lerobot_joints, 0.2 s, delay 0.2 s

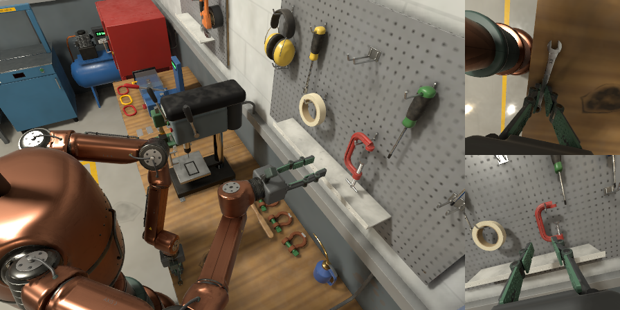R joints 80 68 -82 104 -4 -52 -75, 800 -252 1585, 100 0 0, 0 -100 0, 46. L joints 91 -2 -137 100 63 -30 -139, 335 -70 921, 0 0 -100, 99 -11 0, 12. Torso joints 705. Camera 347 -674 2211, 29 65 -71, 91 -42 -1
{"right_j1.pos": 80.5, "right_j2.pos": 68.3, "right_j3.pos": -82.1, "right_j4.pos": 104.0, "right_j5.pos": -4.1, "right_j6.pos": -52.1, "right_j7.pos": -75.3, "right_grip.pos": 33, "left_j1.pos": 91.0, "left_j2.pos": -2.0, "left_j3.pos": -136.6, "left_j4.pos": 99.5, "left_j5.pos": 62.9, "left_j6.pos": -30.2, "left_j7.pos": -139.4, "left_grip.pos": 9, "t1.pos": 705.2}

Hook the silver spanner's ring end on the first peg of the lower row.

{"right_j1.pos": 80.5, "right_j2.pos": 68.4, "right_j3.pos": -82.1, "right_j4.pos": 104.1, "right_j5.pos": -4.1, "right_j6.pos": -52.1, "right_j7.pos": -75.3, "right_grip.pos": 33, "left_j1.pos": 96.9, "left_j2.pos": 2.2, "left_j3.pos": -133.4, "left_j4.pos": 107.0, "left_j5.pos": 63.0, "left_j6.pos": -31.3, "left_j7.pos": -136.3, "left_grip.pos": 0, "t1.pos": 705.2}
